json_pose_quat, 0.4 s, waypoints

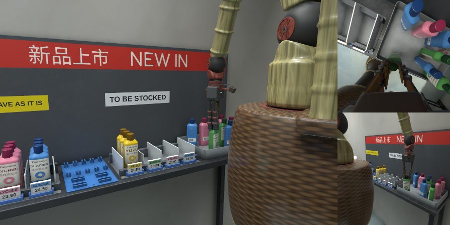R 402 -296 147, 0 0 -100, 4 -100 0, 26. Base. Camera -35 662 368, 58 -80 -16, -81 -59 0
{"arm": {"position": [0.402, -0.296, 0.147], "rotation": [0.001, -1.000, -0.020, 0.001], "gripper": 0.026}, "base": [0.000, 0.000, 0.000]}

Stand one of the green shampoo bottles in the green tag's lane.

{"arm": {"position": [0.412, -0.284, 0.214], "rotation": [-0.001, -1.000, -0.007, -0.002], "gripper": 0.018}}
